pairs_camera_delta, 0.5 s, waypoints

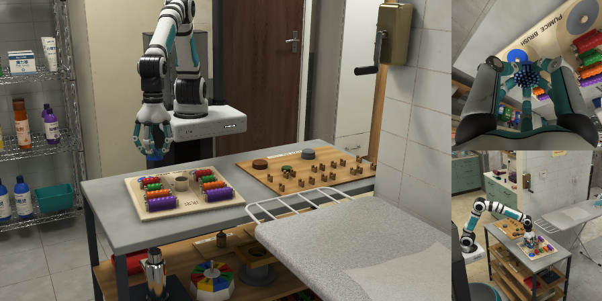R -219 0 1433, -1 97 22, 39 21 -90, 37, tips 0 -27 145, 26 -9 145, 15 22 146, -15 21 146, -25 -8 146. Base. Camera 598, 0 -94 -34

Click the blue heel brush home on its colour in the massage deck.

position x=-28 y=+17 z=-2 rotation rx=+6.9 ry=+2.7 rz=+0.0 grip=-15 thumb thumb_x=+0 thumb_y=+35 thumb_z=-25 index index_x=-45 index_y=+16 index_z=-40 middle middle_x=-26 middle_y=-42 middle_z=-41 ring ring_x=+28 ring_y=-37 ring_z=-40 little little_x=+44 little_y=+14 little_z=-40 | base forward=+0 left=+0 turn_left=+0.0
